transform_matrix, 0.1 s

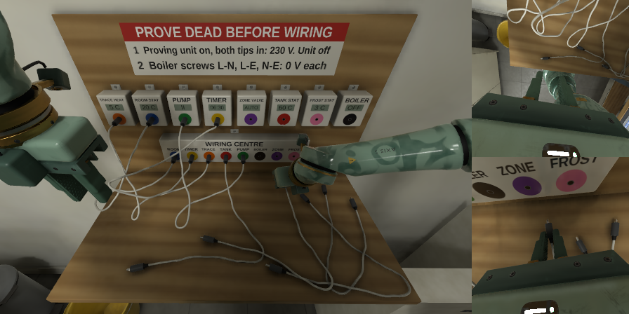R 567 -147 154, 55 9 -83, 16 -99 0, 12. L 345 214 367, 13 -4 -99, -9 -100 2, 30. Base. Head 0 39. Camera 149 0 592, 78 0 -63, 0 -100 0
right matrix: 0.818 0.161 0.552 0.567 0.133 -0.987 0.092 -0.147 0.560 -0.002 -0.829 0.154; gripper: 0.012
left matrix: 0.987 -0.093 0.129 0.345 -0.090 -0.995 -0.035 0.214 0.131 0.023 -0.991 0.367; gripper: 0.030
base: 0.000 0.000 0.000
head: -0.001 0.681

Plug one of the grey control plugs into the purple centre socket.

right matrix: 0.830 0.101 0.549 0.541 0.082 -0.995 0.058 -0.138 0.552 -0.003 -0.834 0.190; gripper: 0.000
left matrix: 0.987 -0.093 0.129 0.345 -0.090 -0.995 -0.035 0.214 0.132 0.023 -0.991 0.367
head: 0.001 0.680
